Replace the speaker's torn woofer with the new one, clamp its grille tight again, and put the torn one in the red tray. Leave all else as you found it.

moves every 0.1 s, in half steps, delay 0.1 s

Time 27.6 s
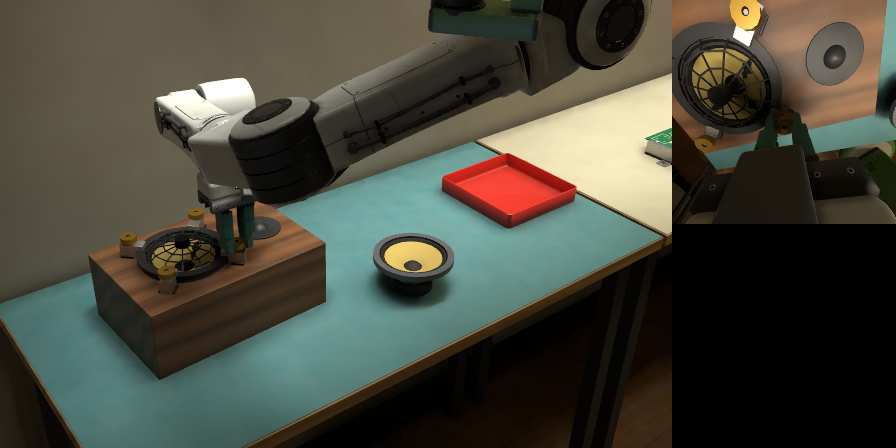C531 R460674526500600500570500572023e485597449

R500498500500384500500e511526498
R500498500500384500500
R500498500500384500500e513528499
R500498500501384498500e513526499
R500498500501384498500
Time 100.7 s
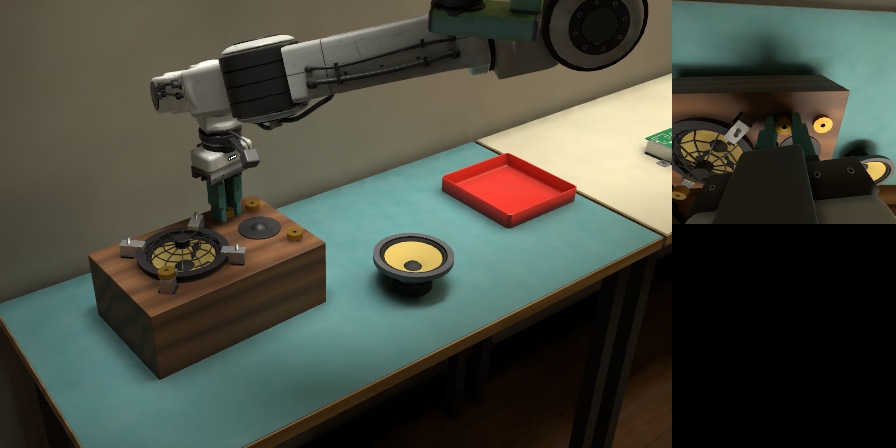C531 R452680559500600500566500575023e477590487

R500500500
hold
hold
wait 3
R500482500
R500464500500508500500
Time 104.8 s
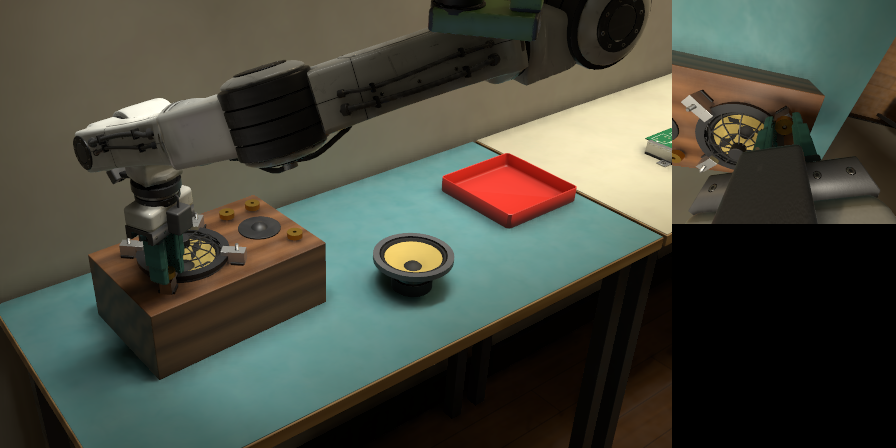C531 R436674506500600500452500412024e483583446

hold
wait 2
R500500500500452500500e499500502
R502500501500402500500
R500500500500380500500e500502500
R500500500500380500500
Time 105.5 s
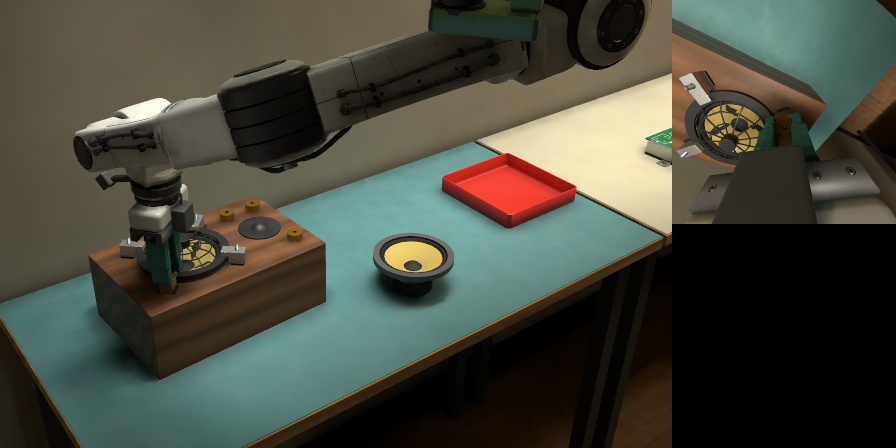C531 R436674506500600500495500400023e483583446

R500500500500380500500e499500502
R500500500500380500500
R500500500500380500500e500500500
R500500500500380500500
R501500498500380500500e500502500
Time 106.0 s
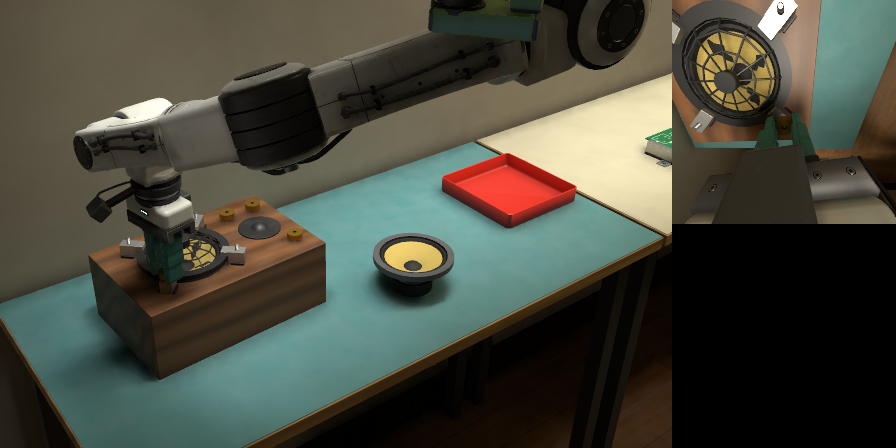C531 R436674506500600500587500451023e483584446

R501500498500378500500
R503500500500378500500e500502500
R503500500500380500500
R503500500500380500500e500502500
R504500498500380500500
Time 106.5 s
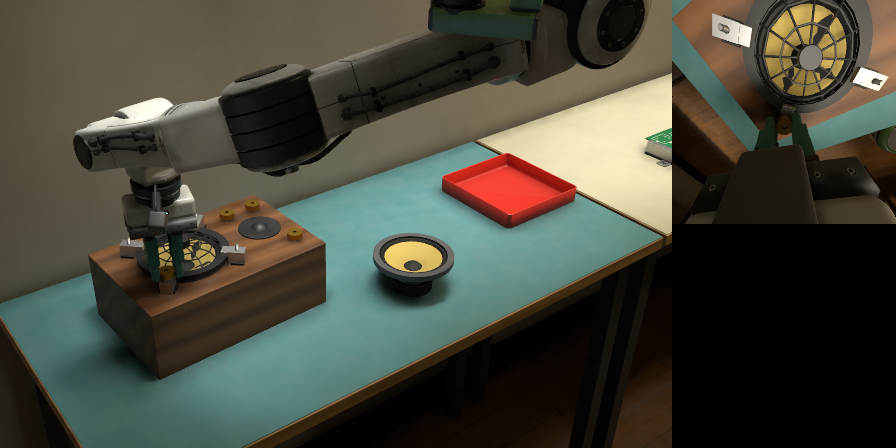C531 R436674506500600500583500556023e483584446

R504500498500380500500e500498497
R504500498501380498500
R504500501501380498500e500504500
R504500501501380498500
R504500501501380498500e503506500
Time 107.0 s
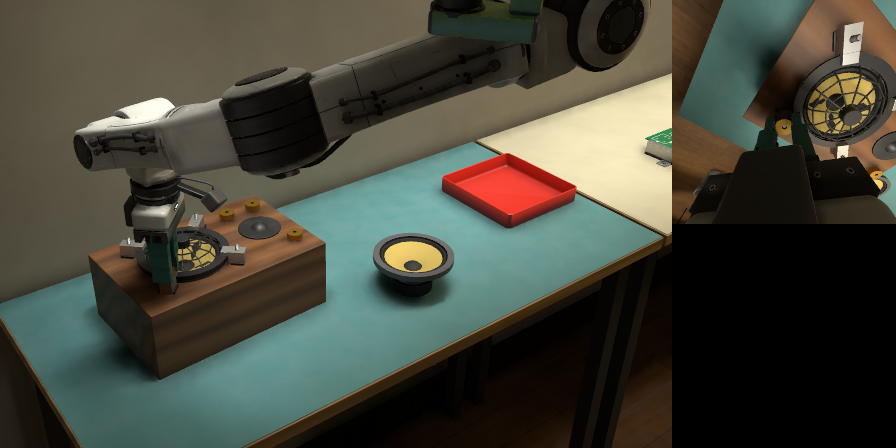C531 R436674506499600500488500599023e483585445

R504500501501378498500
R504500501501378498500e501504498
R504500501501380498500
R503500502501380498500e502504497
R503500502503388500510
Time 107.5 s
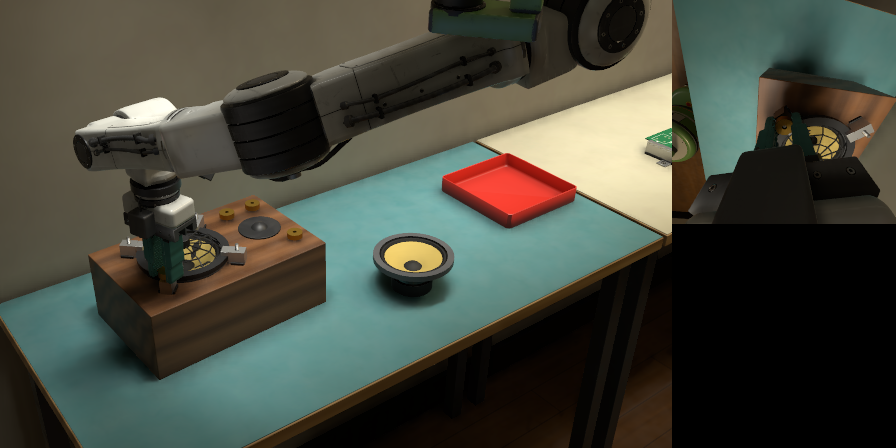C531 R436674506500600499406500533023e484586445

R503500502503426500509
R503500502501466498500
R503500502500490500500
hold
hold
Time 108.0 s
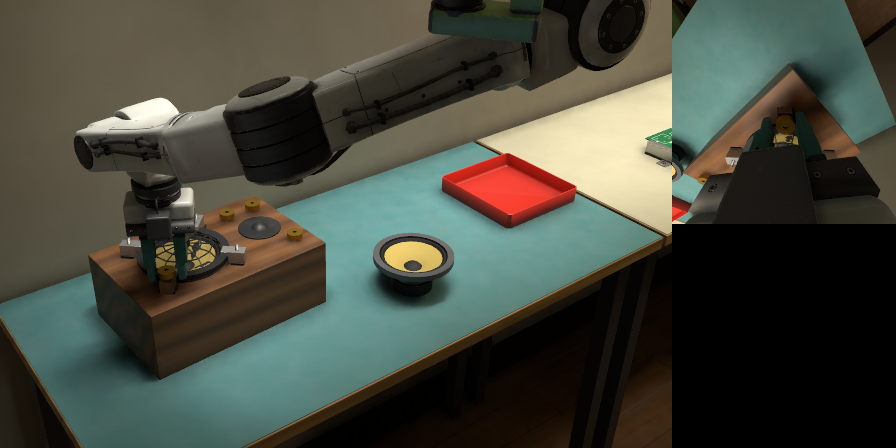C531 R437674506500600500401500487032e484587445

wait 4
R500500500
R498500499
hold
hold
hold
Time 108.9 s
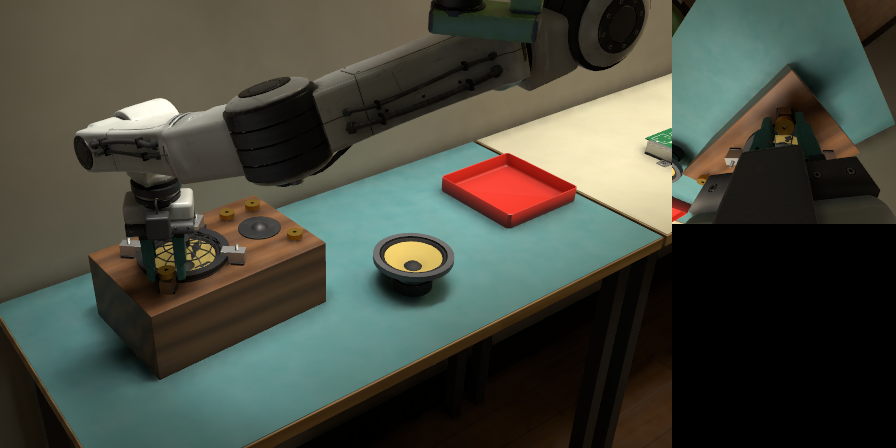C531 R436674506500600500401500488032e484587445

R500500500500548500500e499494502
R500500500500594500500
R500498500500614500500e497490500
R500500500500616500500
R500498500500618500500e499496502
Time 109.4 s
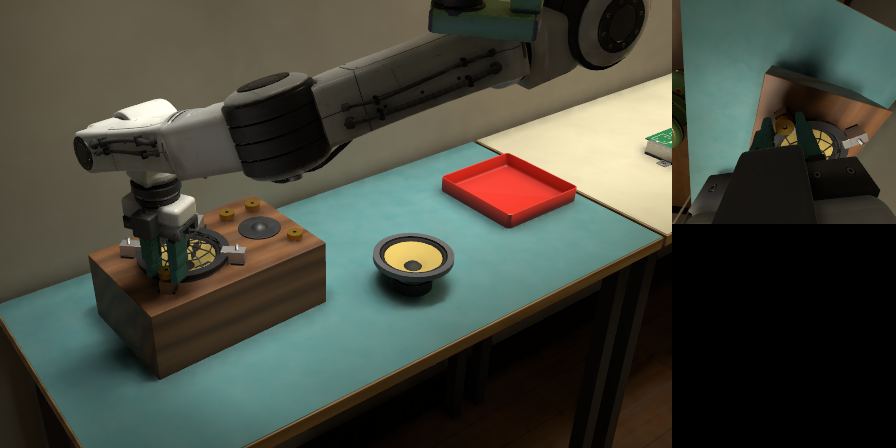C531 R436674506500600500420500559032e484586445

R501498498500616500500
R501500498500616500500e499496502
R502500501500616500500
R500498500500616500500e496490502
R500500500500616500500
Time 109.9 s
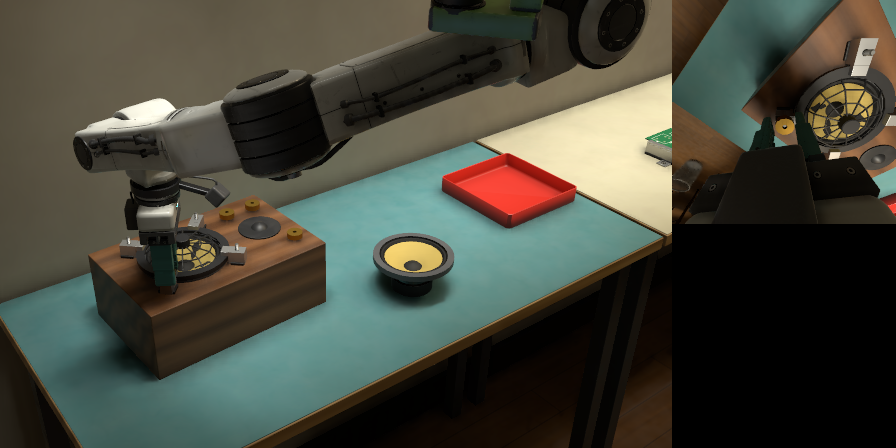C531 R436674506500600500513500599032e483585445

R500500500500618500500
R502500501500616500500e499496502
R500498500500616500500
R500498500500616500500e499494502
R500500500500616500500
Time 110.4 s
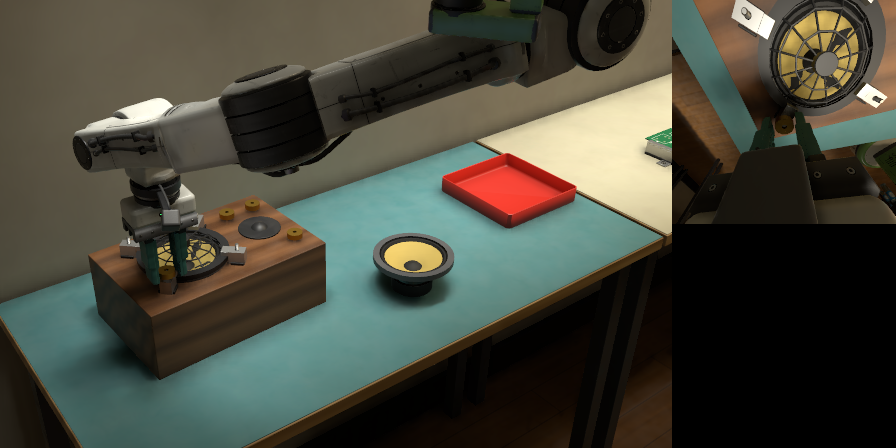C531 R436674506501600500593499536032e483584446

R500500500502616501500e500498500
R502500501502618501500
R501498498500618500500e498492499
R501500498499616502500
R500498500499616502500
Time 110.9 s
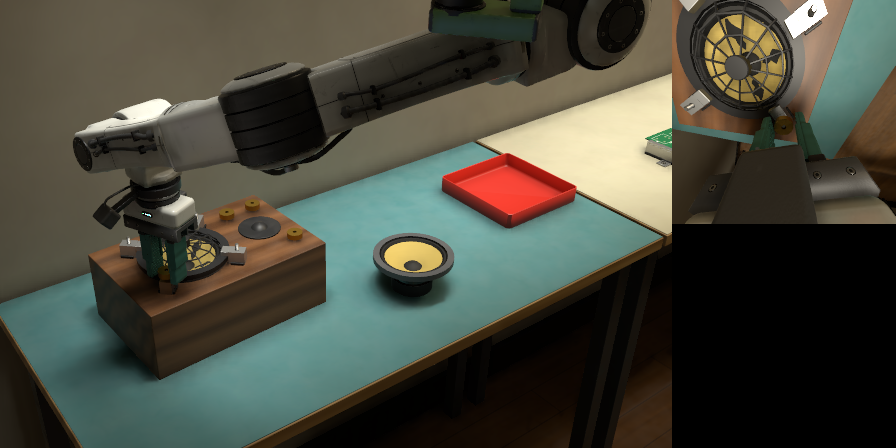C531 R436674506500600500576500435032e483583446

R500498500500616500500e499494502
R500500500500608500484
R500498500500572500500
R500498500500534500500
hold
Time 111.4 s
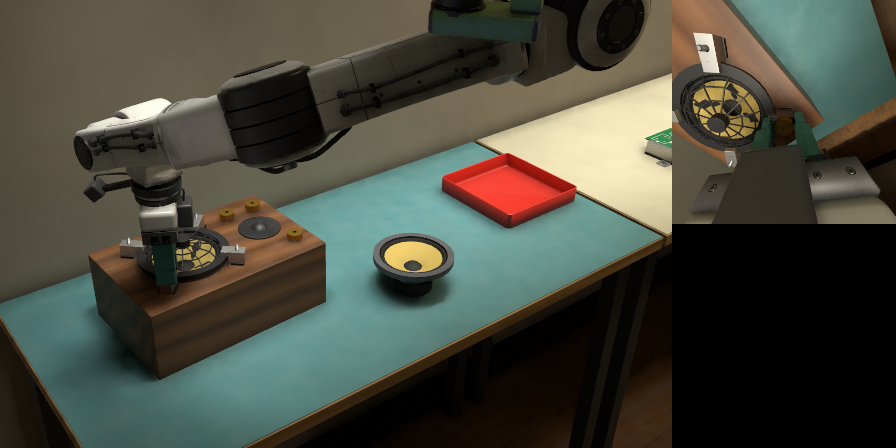C531 R436674506500600500510500400024e483583446

R500500500500494500500
R500500500500452500500
R500500500500410500500e500498500
R500500500500390500490
R500500500500388500500e500500500
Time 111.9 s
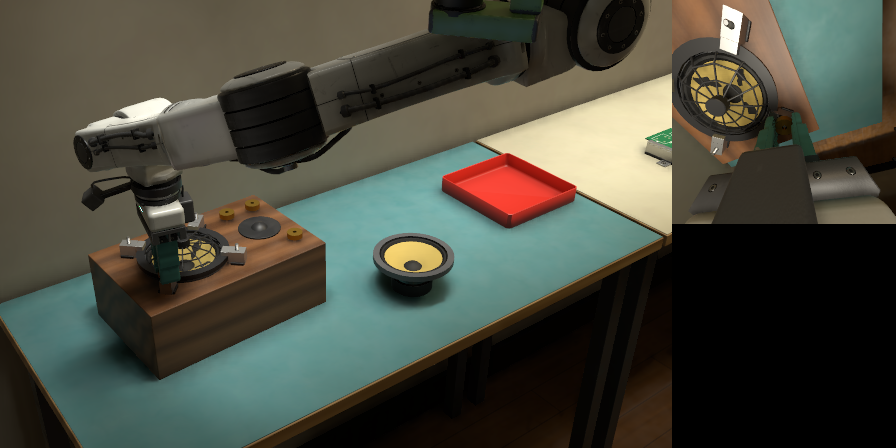C531 R436674506500600500559500419023e483583446

R501500498500386500500
R501500498500386500500e501500498
R501500498500386500500
R501500498500386500500e501500498
R501500498500386500500
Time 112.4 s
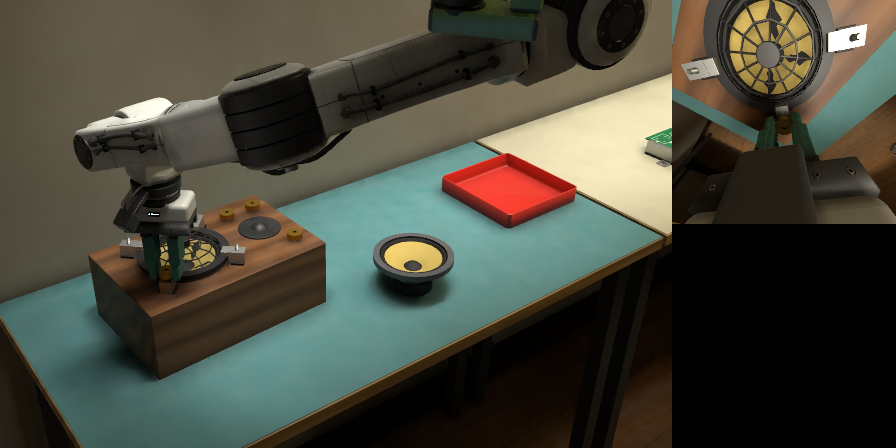C531 R436674506500600500599500510023e483584446

R501500498500386500500e501502498
R501500498500386500500
R501500498500386500500e501502498
R501500498500386500500
R501500498501386498500e501502498
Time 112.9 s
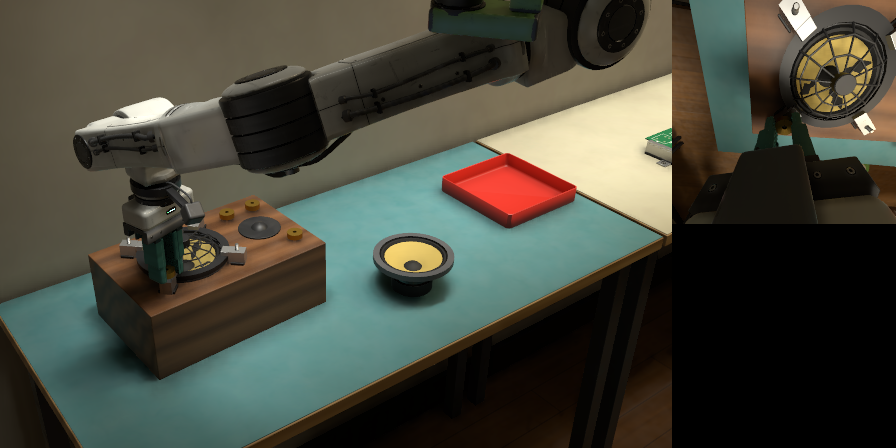C531 R436674506500600500541500591023e483585446

R503500500501386498500
R503500500500386500500e501502498
R503500500500386500500
R503500500500386500500e501504498
R503500500500386500500
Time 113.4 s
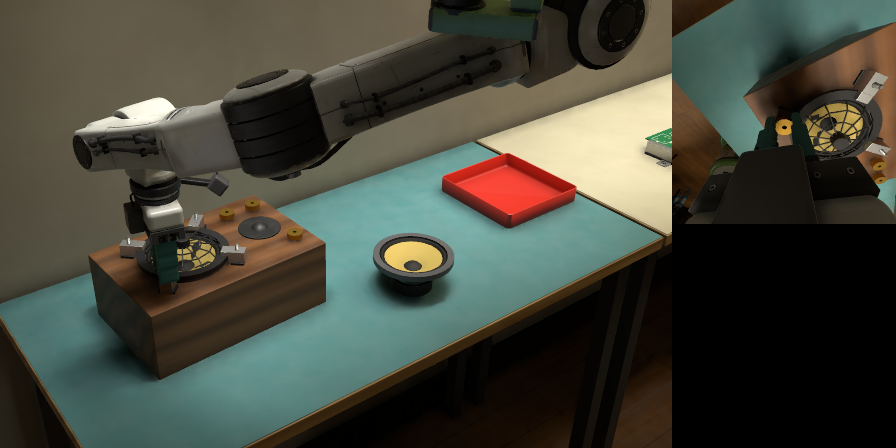C531 R436674506500600500441500581023e484585445

R503500500500386500500e501502498
R503500500500386500500
R502500501500388500500e501502498
R502500501500388500500
R502500501500394500510e501502498
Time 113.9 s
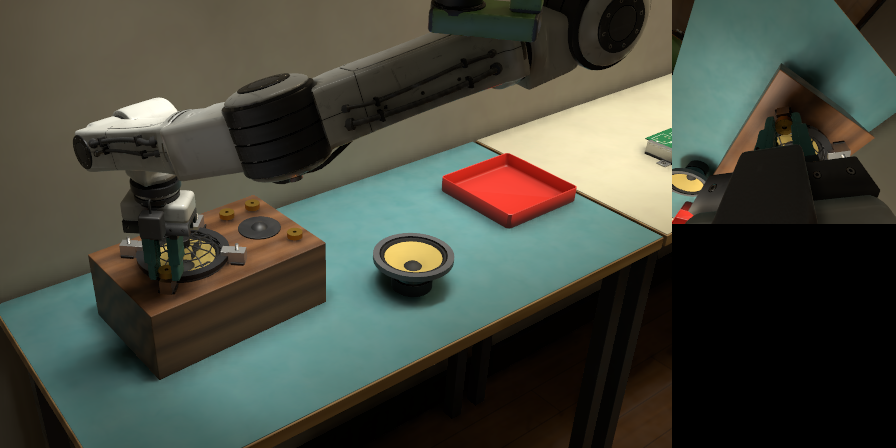C531 R436674506500600500400500490023e484587445

R502500501500428500509
R500500500500468500500
R500500500500490500500
hold
hold
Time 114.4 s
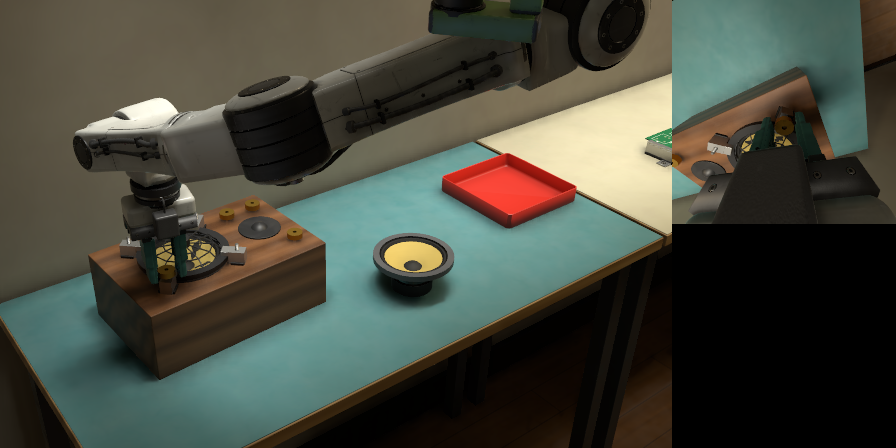C531 R436674506500600500409500457032e484587445

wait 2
R500498500500548500500
R500498500500594500500e500496500
R502500501500612500500e499494502
R502500501500614500500e499494502
R500500500500616500500e497492500
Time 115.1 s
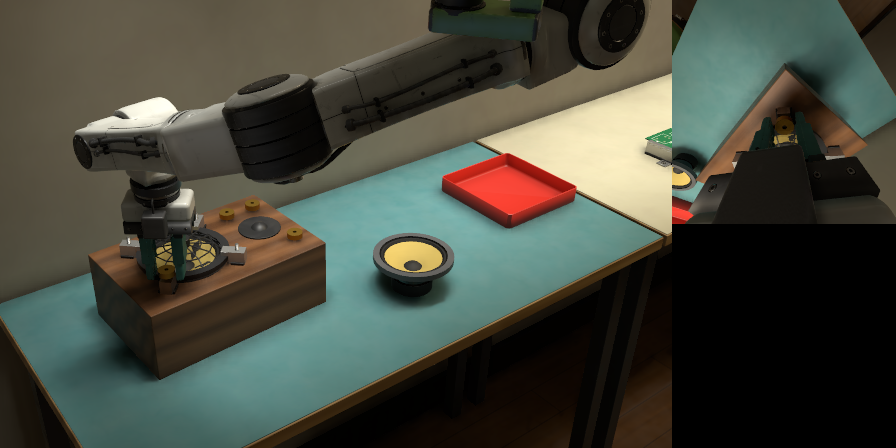C531 R436674506500600500402500520032e484586445

R500498500500614500500
R500498500500614500500e500498500
R500498500500614500500e500494500
R501500498500616500500
R500500500500616500500e499498502
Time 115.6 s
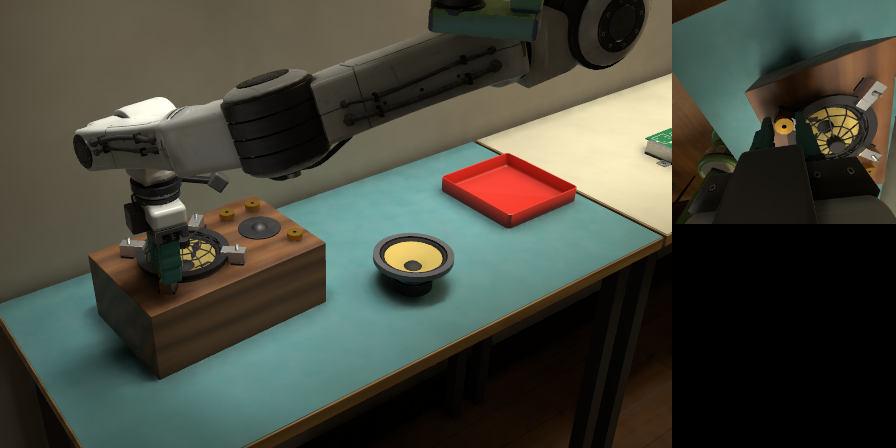C531 R436674506500600500470500595032e483585445

R500500500500614500500
R500500500500614500500e498494503
R500500500500614500500
R500498500500616500500e497492500
R500500500500616500500
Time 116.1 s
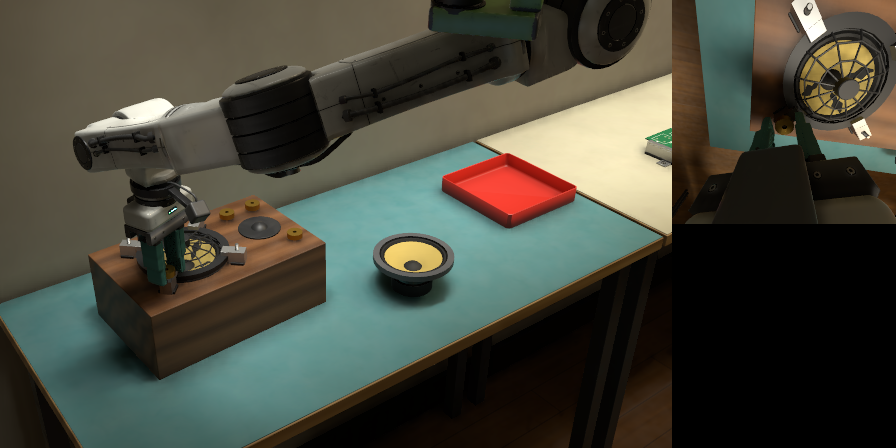C531 R436674506500600500568500573032e483584446

R500498500500614500500e500496500
R501498498500614500500
R503500500500614500500e500496500
R502500501500614500500
R500498500502616501500e497492500
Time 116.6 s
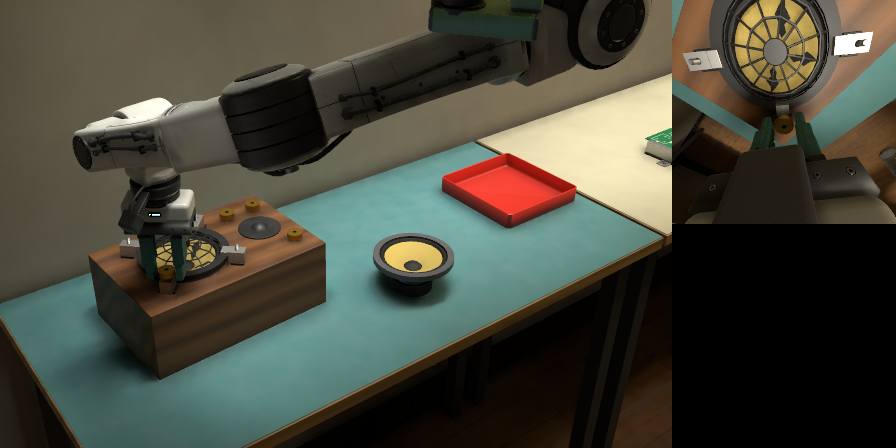C531 R436674506500600500597500477032e483584446

R500500500502616501500
R500500500500614500500
R500498500500614500500e499498502
R500498500499614502500
R500498500499616502500
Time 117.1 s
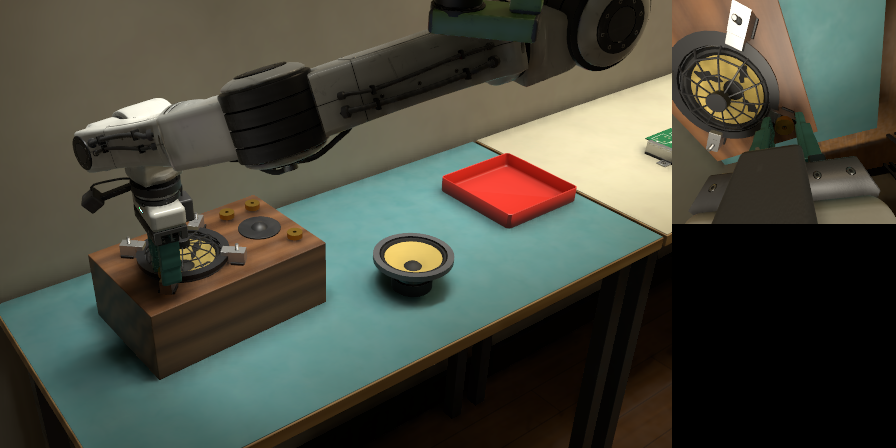C531 R436674506500600500528500404032e483583446

R500500500500608500484e500498500
R500500500501572498500
R500498500500532500500
hold
R500500500500494500500
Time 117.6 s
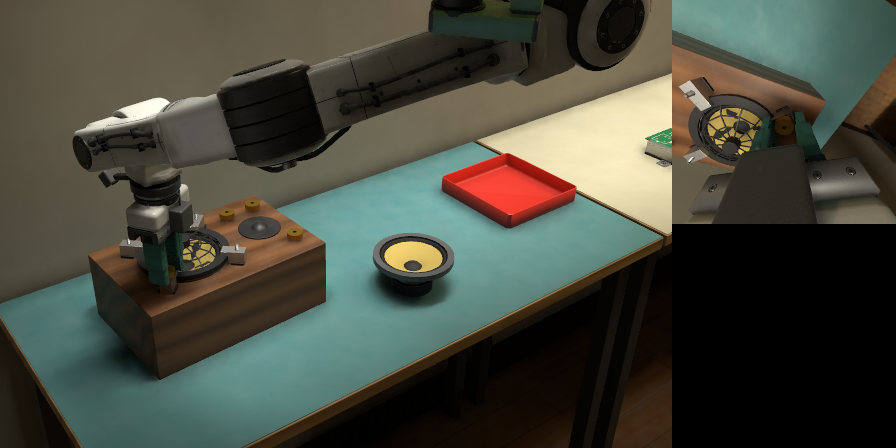C531 R436674506500600500464500407028e483583446

R500500500500454500500
R500500500500410500500e501500498
R500500500500390500500
R500500500500386500490e501500498
R500500500500384500500
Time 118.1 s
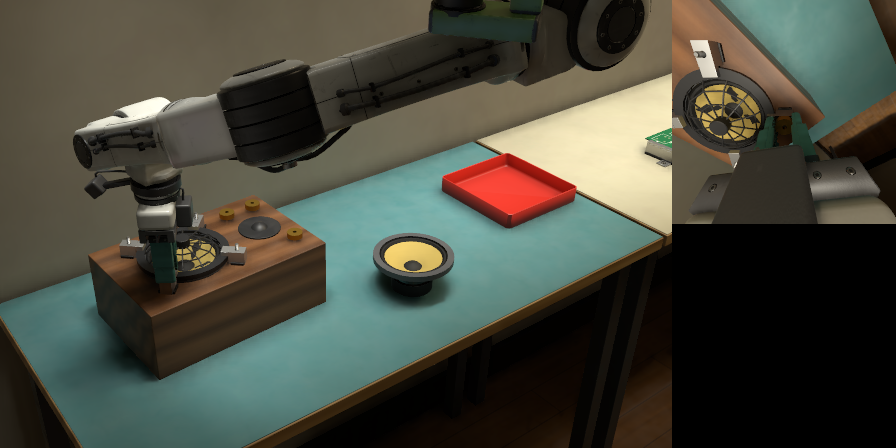C531 R436674506500600500527500404023e483583446

R500500500500384500500e501500498
R501500498500386500500
R501500498500386500500e501500498
R501500498500384500500
R501500498500384500500e500500500
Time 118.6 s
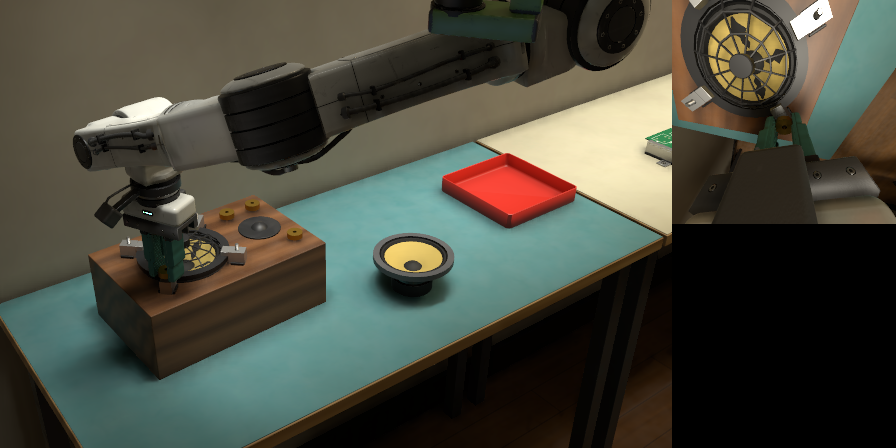C531 R436674506500600500597500476023e483584446

R501500498500386500500
R501500498500386500500e501502498
R501500498500386500500
R501500498500384500500e500502500
R501500498500384500500
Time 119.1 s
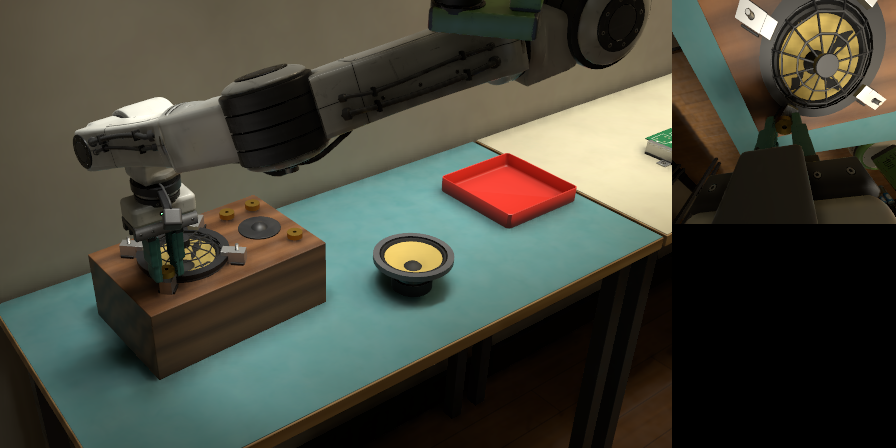C531 R436674506500600500569500572023e483584446

R501500498500386500500e500502500
R503500500500386500500
R503500500500386500500e500502500
R503500500500384500500
R503500500500384500500e501504498
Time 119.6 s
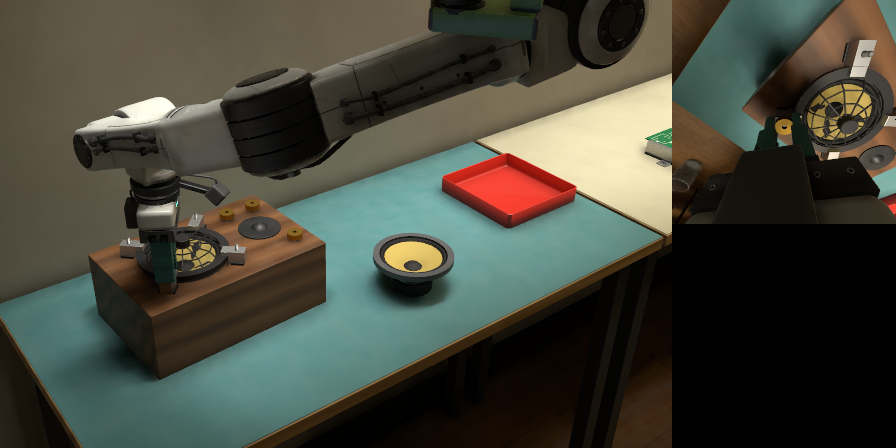C531 R436674506500600500471500596023e483585445

R503500500501386498500e500502500
R503500500501386498500
R503500500500386500500e501504498
R502500501500386500500
R502500501500384500500e501504498
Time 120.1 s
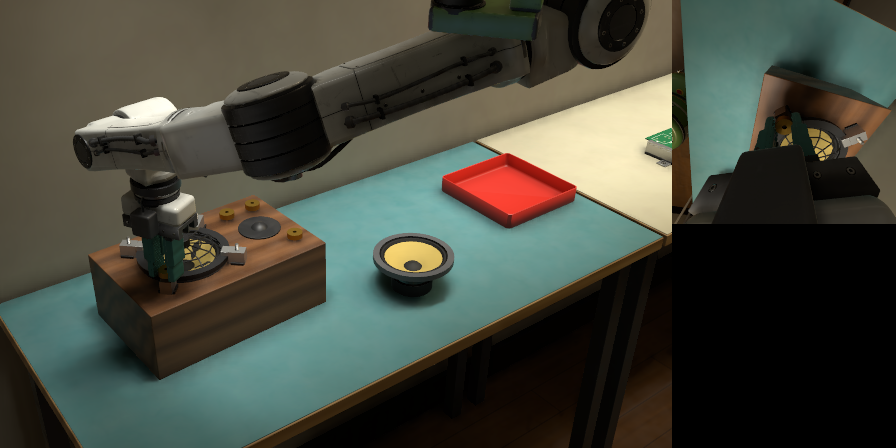C531 R436674506500600500402500522023e484586445

R502500501500392500510
R500500500500428500509
R500500500500468500500
R500500500500490500500e499494502
hold
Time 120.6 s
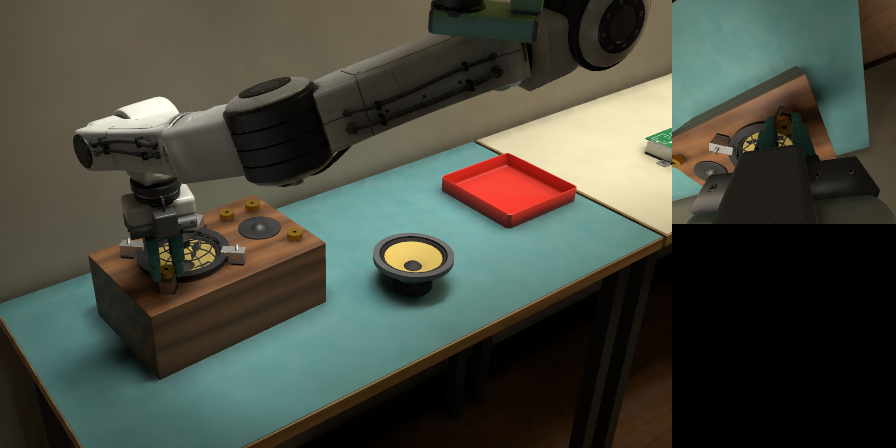C531 R436674506500600500409500458027e484587445

hold
hold
hold
hold
R502498501500548500500
R502500501500594500500e500498500
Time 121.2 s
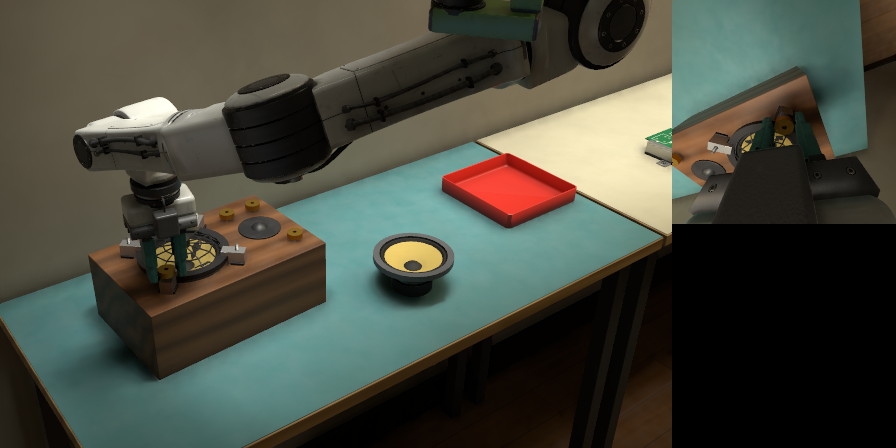C531 R436674506500600500405500470032e484586445

R500500500500612500500
R500498500500614500500e497490500
R500498500500614500500
R500500500500614500500
R501500498500614500500e500498500
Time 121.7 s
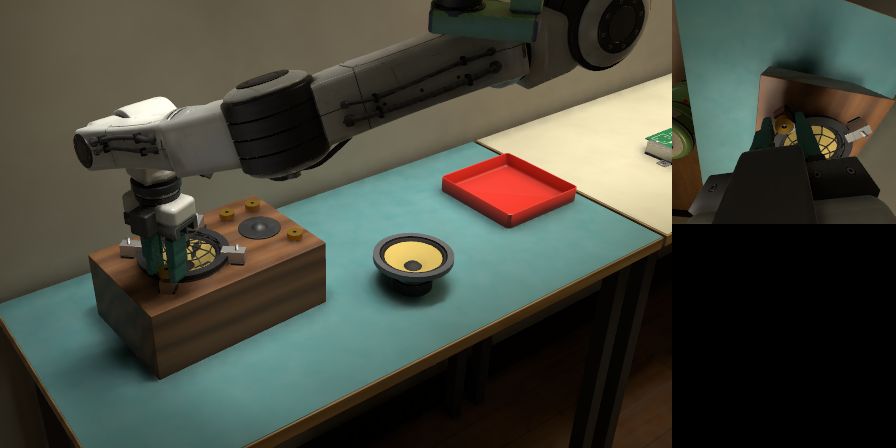C531 R436674506500600500426500567032e484586445

R501500498500616500500
R500498500500616500500e498494503
R500500500500614500500
R500498500500614500500e496490502
R500500500500614500500
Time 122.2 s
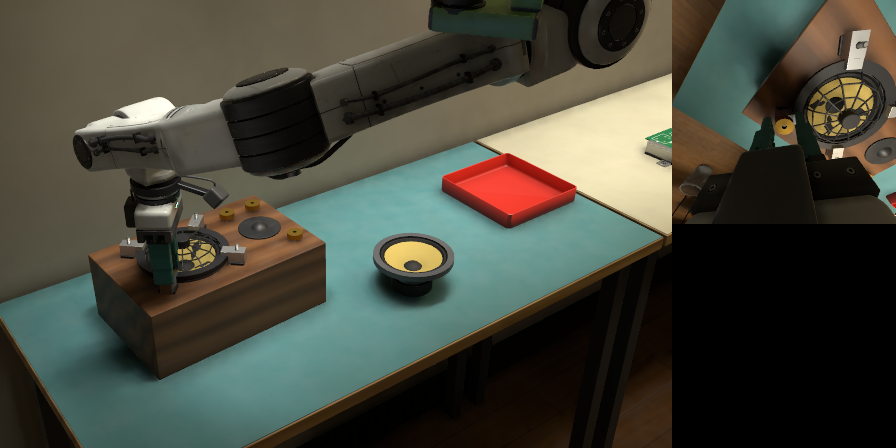C531 R436674506500600500521500598032e483584445

R500498500500614500500
R503500500500614500500e500496500
R500500500500614500500
R500498500500614500500e499494502
R500500500500614500500
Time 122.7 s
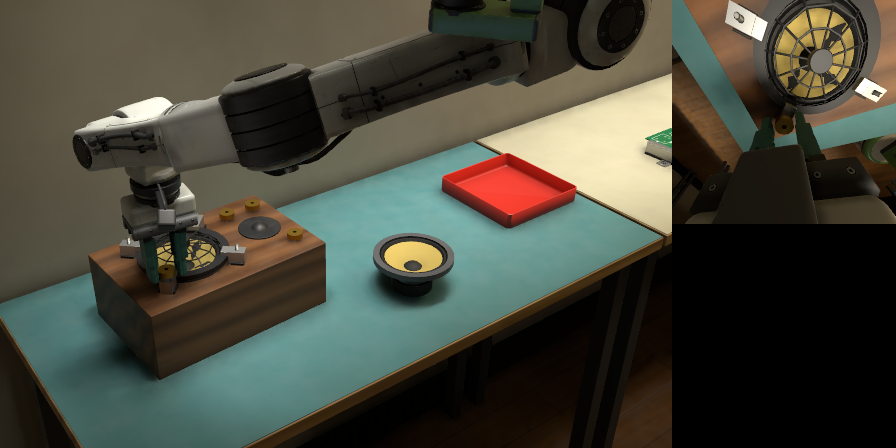C531 R436674506500600500595500530032e483584446

R500498500502616501500e498494499
R502500501502616501500
R501498498500614500500
R500498500499614502500e499494502
R500500500499614502500
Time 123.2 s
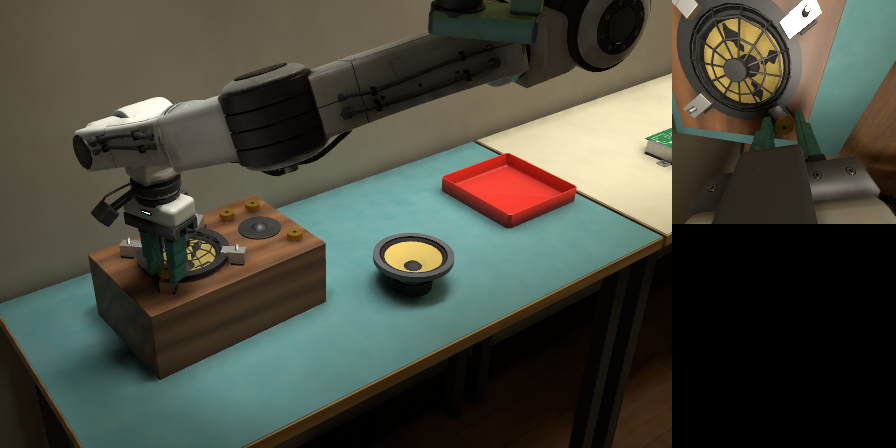C531 R436674506500600500573500432032e483583446

R500500500500614500500
R500500500500614500500e500498500
R500498500500614500500
R500498500500608500484e499496502
R500500500500572500500
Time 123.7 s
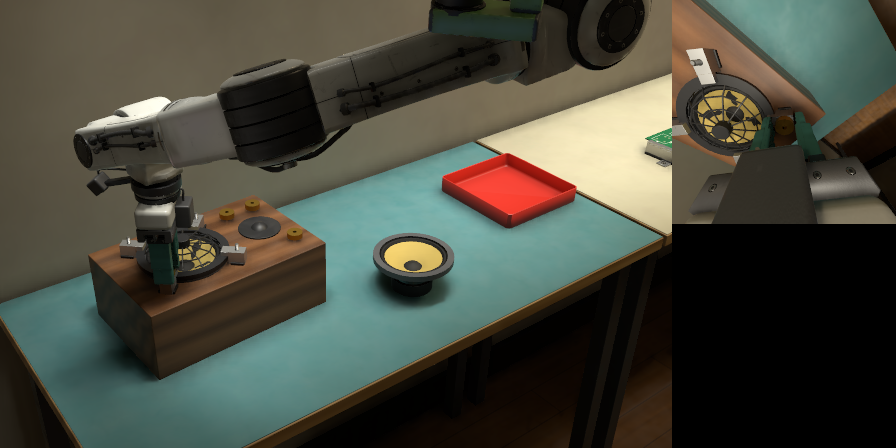C531 R436674506500600500479500402032e483583446

R500500500500532500500
R500500500500510500500
R500498500500494500500
R500498500500454500500
R500498500500412500500e501500498
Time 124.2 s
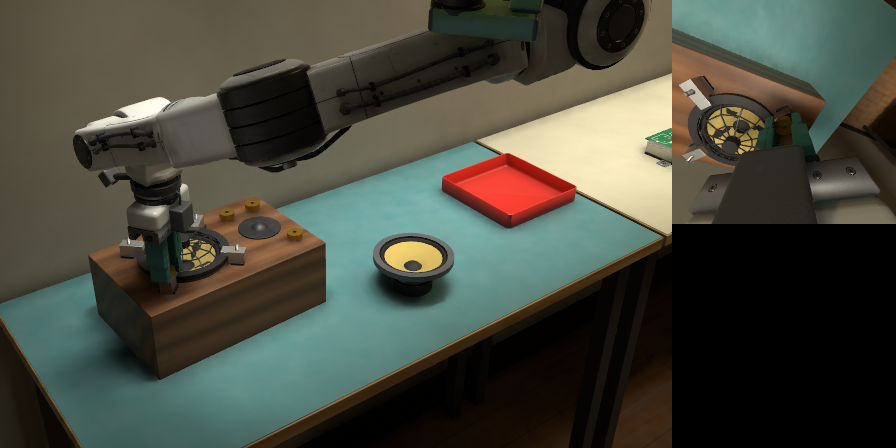C531 R436674506500600500478500403023e483583446

R500498500500390500500
R500498500500384500490e500498500
R500498500500384500500
R500498500500386500500e500500500
R501498498500386500500
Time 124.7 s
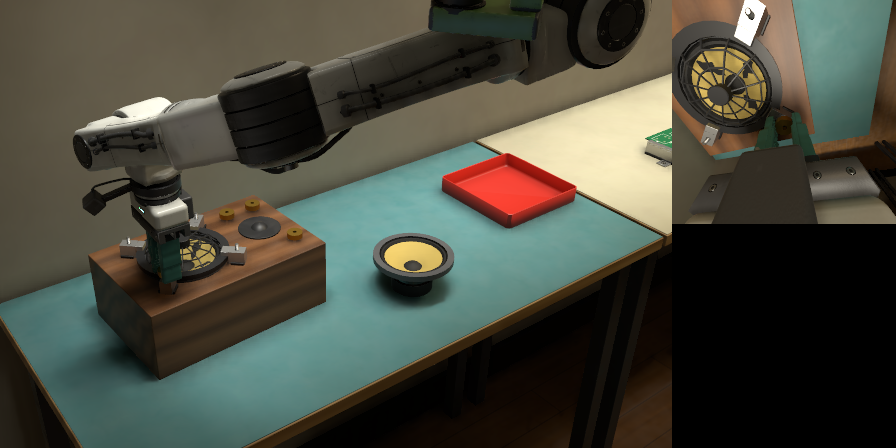C531 R436674506500600500572500431023e483583446

R501498498500386500500e500496497
R501498498500384500500
R501498498500384500500
R501498498500386500500e501500498
R501498498500386500500
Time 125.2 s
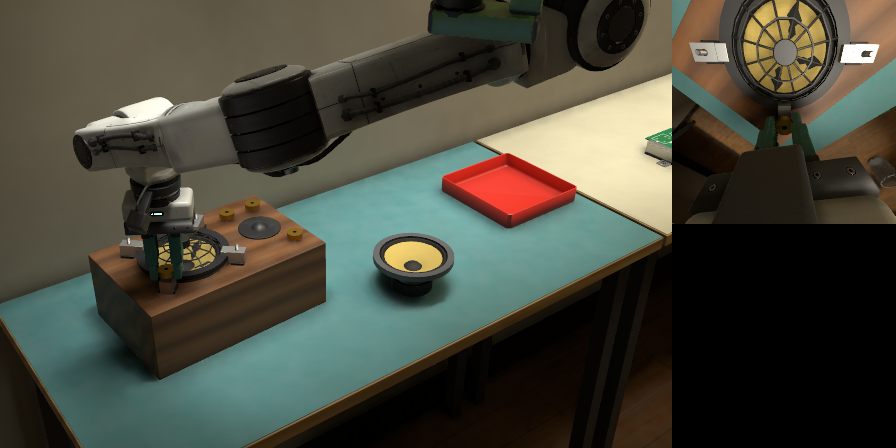C531 R436674506500600500596500529023e483584446

R501498498500386500500e500500500
R501498498500386500500
R501498498500386500500e500502500
R503498500500384500500
R503498500500384500500e500500500
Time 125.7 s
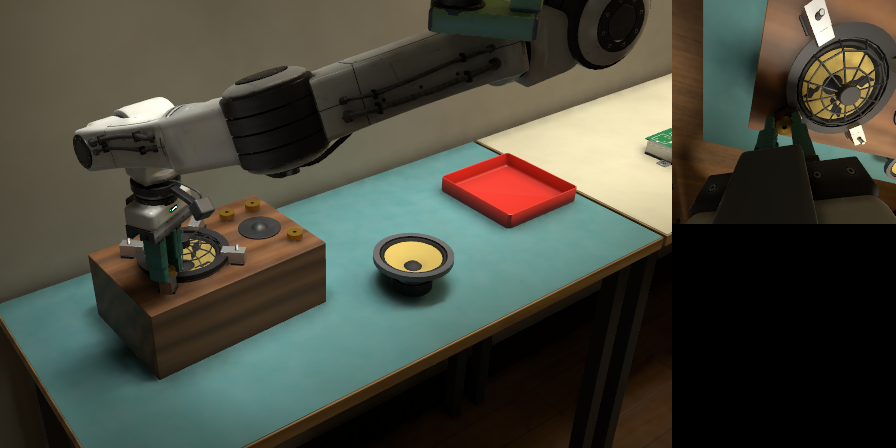C531 R436674506500600500522500597023e483585445

R503498500501386498500
R503498500501386498500e498496499
R503498500500386500500
R503498500500386500500
R503498500501386498500e503508500
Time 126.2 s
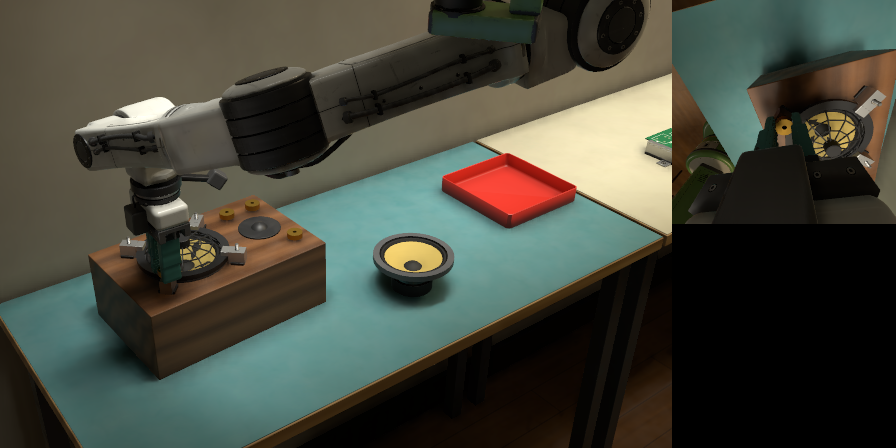C531 R436674506500600500427500568023e483585445

R503498500501384498500
R503498500500384500500e500502500
R502498501500386500500
R502498501500394500510e500502500
R502498501500428500509
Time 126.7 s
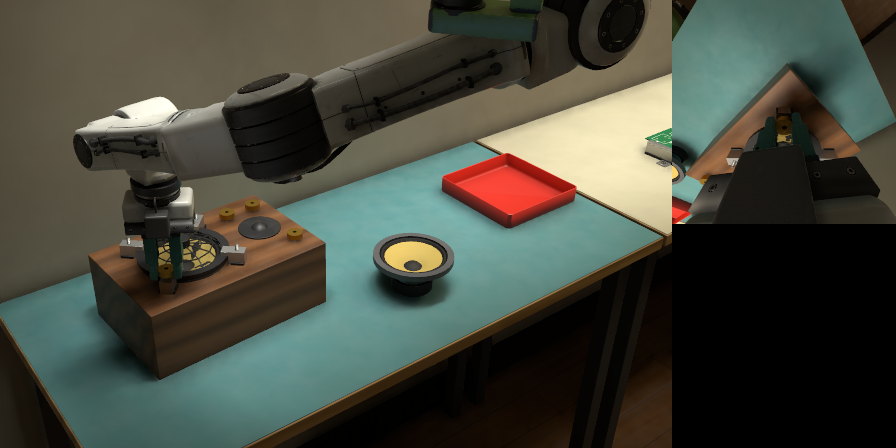C531 R436674506500600500404500471023e484586445

R500498500500468500500
R500498500500490500500
hold
hold
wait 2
R502500501500548500500
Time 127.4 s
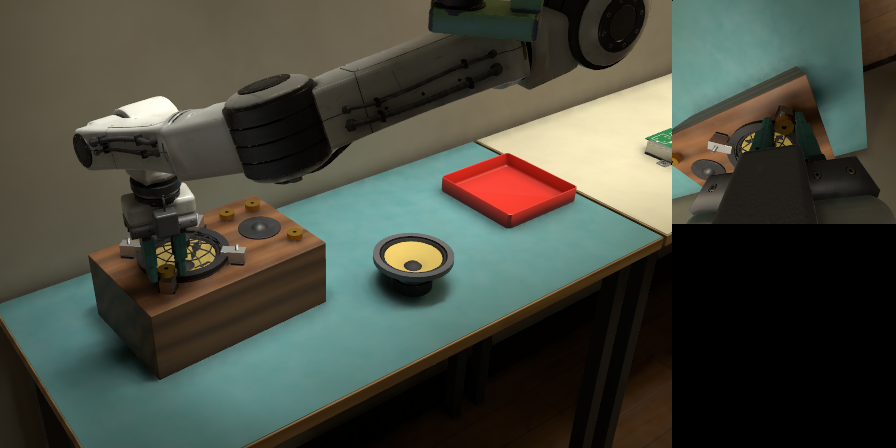C531 R436673506500600500410500457032e484586445

R503500500500596500500e498492499
R501500498500614500500
R500498500500616500500e499496502
R500498500500616500500
R500498500500616500500e496490502
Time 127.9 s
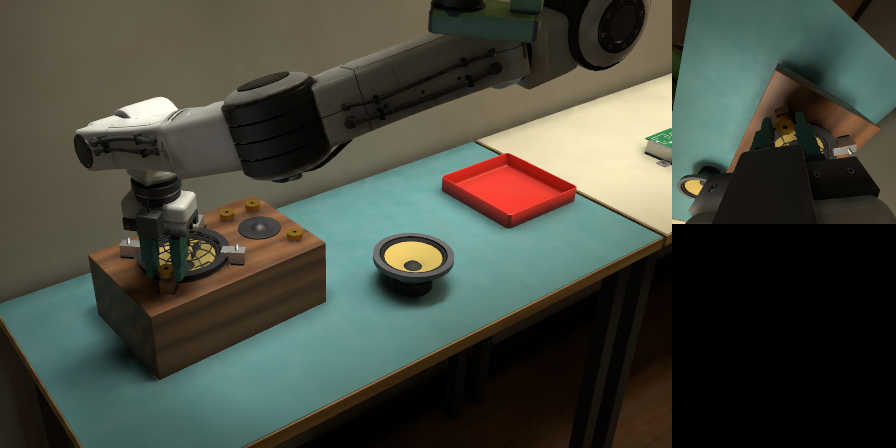C531 R436673506500600500409500542032e484585445

R500500500500616500500
R500498500500616500500
R500498500500616500500e499496502
R500500500500616500500
R500500500500616500500e498494503
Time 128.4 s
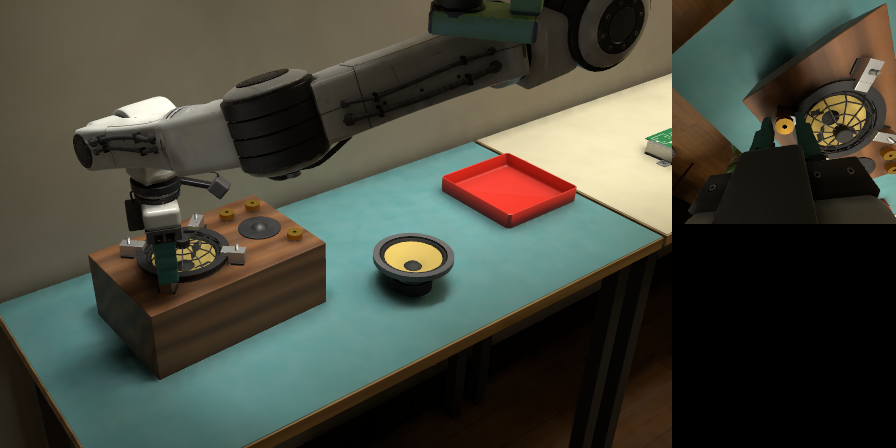C531 R436673506500600500493500600032e483584445

R501500498500616500500
R500498500500618500500e499494502
R502500501500616500500
R500500500500616500500e499496502
R501500498500616500500
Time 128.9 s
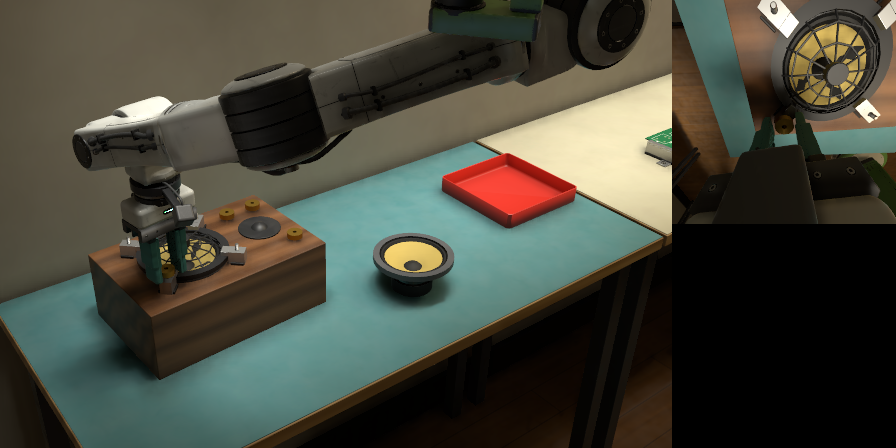C531 R436673506500600500584500555032e483584446

R500498500500616500500e500496500
R502498501500616500500
R500500500502616501500e498492499
R500500500502616501500
R500498500499616502500
